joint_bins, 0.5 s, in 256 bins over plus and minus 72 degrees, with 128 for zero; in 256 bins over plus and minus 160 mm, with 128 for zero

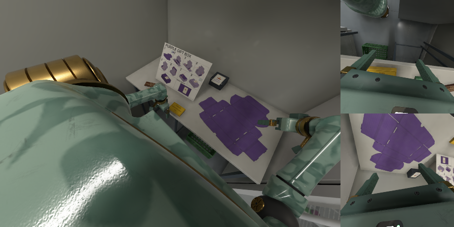R joints 32 -11 -3 88 46 -114 8, 553 -95 1143, 39 32 -86, -62 78 1, 110. L joints -5 38 -9 90 65 -95 36, 306 411 920, 0 0 -100, 0 100 0, 110. Torso joints 574. Base. Head 48 59. Camera 61 51 1597, 35 39 -85, 74 -67 0

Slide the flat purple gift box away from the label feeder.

128 128 128 128 128 128 128 255 135 127 121 128 127 132 132 255 128 128 128 128 128 128
